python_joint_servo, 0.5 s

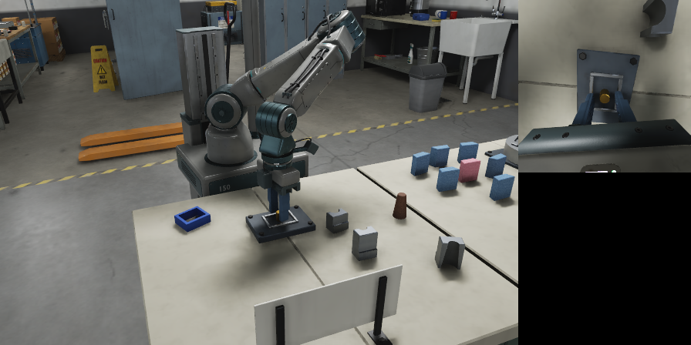R joints -55 57 -83 127 66 66 -159, 443 -33 42, -1 1 -100, 100 8 0, 34. Torso joints 495. Base. Camera 1186 -413 537, -82 37 -43, 43 90 -4
arm.servo_j([-0.968, 0.999, -1.441, 2.224, 1.158, 1.152, -2.775])
arm.gripper.move(0.034)
torso.move(0.495)
base.move(0.000, 0.000, 0.000)

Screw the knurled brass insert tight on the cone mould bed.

arm.servo_j([-0.981, 1.079, -1.496, 2.232, 1.216, 1.229, -2.282])
arm.gripper.move(0.015)
